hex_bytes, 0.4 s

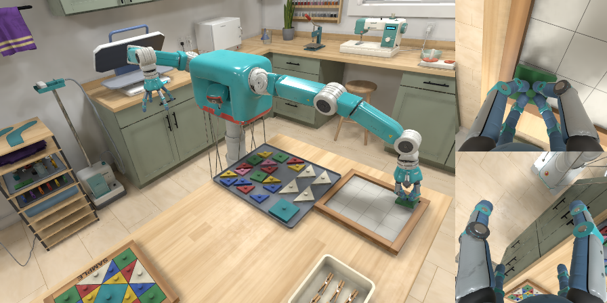R -365 469 1129, 0 100 0, 68 0 -73, 126, tips 0 -73 123, 72 0 123, 0 72 123, -72 0 123. L 575 723 692, 15 97 -20, -96 10 -26, 12, tips 0 12 122, 13 0 123, 0 -13 122, -13 0 122. Base. Camera 766, -5 56 83, 100 10 0

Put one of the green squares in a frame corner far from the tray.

80080080080080080000080080080080080080080080080080080080081D7F383E800800800ECD8008008008008008008007F17FF800800800800800800
